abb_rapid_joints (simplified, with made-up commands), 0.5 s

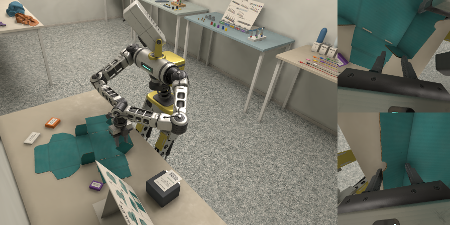R joints 66 1 -88 91 67 -91 0, 336 83 30, -2 1 -100, 100 -1 -2, 59. L joints 69 50 -74 107 78 -94 -35, 419 207 99, -1 -1 -100, -100 1 1, 41. Torso joints 407. Base. Camera 925 1091 1030, -55 -59 -58, -76 64 7
T_ROB_R: MoveAbsJ [65.6,0.7,-88.3,90.8,67.1,-91.1,0.1], v10, fine, tool0;
T_ROB_R: g_MoveTo 59.3;
T_ROB_L: MoveAbsJ [69.2,49.5,-74.3,107.5,78.2,-93.6,-35.0], v10, fine, tool0;
T_ROB_L: g_MoveTo 41.2;
Set_torso [407.2];
Set_base [0.0,0.0,0.0];

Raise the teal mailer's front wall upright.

T_ROB_R: MoveAbsJ [67.9,0.4,-86.7,88.1,68.0,-92.0,-2.6], v60, fine, tool0;
T_ROB_R: g_MoveTo 7.3;
T_ROB_L: MoveAbsJ [67.4,49.9,-75.5,107.9,75.3,-91.2,-34.4], v40, fine, tool0;
T_ROB_L: g_MoveTo 40.2;
Set_base [0.0,-0.1,0.0];
